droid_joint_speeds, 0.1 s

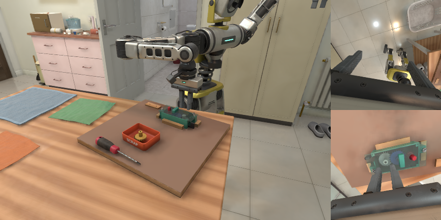R joints 90 113 -86 134 -87 93 -85, 227 -420 1027, 0 0 -100, -96 -28 0, 21. L joints -20 146 49 72 139 -114 28, 386 265 1375, 0 0 -100, 0 -100 0, 110. Torso joints 465. Base. Camera 733 -957 1400, -67 57 -47, 65 76 0

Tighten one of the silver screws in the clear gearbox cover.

[-0.08, -0.43, 0.00, -0.15, -0.05, -0.06, 0.29, 0.81, 0.01, 0.00, 0.00, 0.01, 0.00, 0.00, 0.01, 0.00, 0.000, 0.000, 0.000, 0.00]
